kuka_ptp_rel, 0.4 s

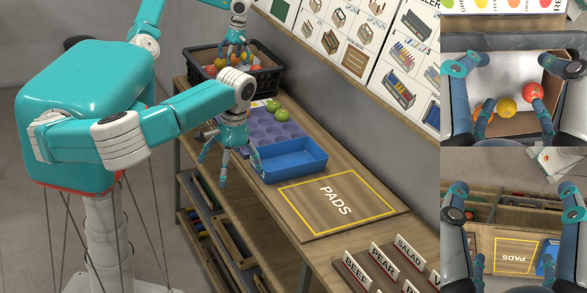R joints 111 57 -84 96 -64 92 151, 449 -178 284, 0 0 -100, 0 100 0, 126, tips 0 -73 123, 72 0 123, 0 72 123, -72 0 123. L joints 51 122 -62 103 -65 81 -102, 278 604 187, -7 -2 -100, -13 -99 3, 80, tips 0 47 123, 46 0 123, 0 -46 123, -46 0 123. Torso joints 455. Base. Camera 640 -1132 1011, -18 80 -57, 97 25 4

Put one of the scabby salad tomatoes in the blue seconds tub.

R: PTP_REL {A1 -0.03, A2 -0.03, A3 -0.01, A4 -0.05, A5 -0.02, A6 -0.01, A7 -0.03}
L: PTP_REL {A1 -1.66, A2 9.67, A3 -11.11, A4 -0.71, A5 6.03, A6 -5.41, A7 -15.60}
